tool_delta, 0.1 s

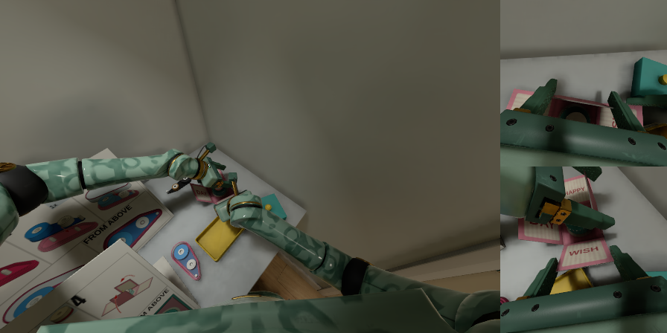R -75 539 289, -32 77 54, 86 0 51, 83. L -87 524 390, 60 72 34, 49 1 -87, 84. Base. Camera 597, 0 77 64, 100 0 0

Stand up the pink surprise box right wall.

R500501500499500501495 L490499495500502499496 B500500500
